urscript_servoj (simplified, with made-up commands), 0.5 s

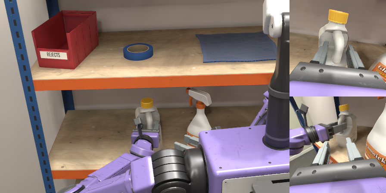R joints 112 -8 40 110 -39 85 124, 480 147 971, 74 67 -5, 67 -74 0, 45. L joints 23 63 134 113 148 -32 -70, 614 249 972, 97 -24 -5, -24 -97 1, 50. Torso joints 759. Camera -707 340 1807, 88 -5 -47, -9 -99 -6
right: servoj([1.9474, -0.1475, 0.6932, 1.9195, -0.6751, 1.4850, 2.1667])
right: rq_move(133)
left: servoj([0.3938, 1.1027, 2.3402, 1.9726, 2.5818, -0.5510, -1.2205])
left: rq_move(119)
set_torso([0.759])

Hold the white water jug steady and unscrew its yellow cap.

right: servoj([1.9358, -0.1538, 0.7001, 1.8774, -0.6542, 1.4514, 2.1760])
left: servoj([0.4082, 1.3405, 2.3402, 1.9801, 1.7995, -0.3223, -0.3993])
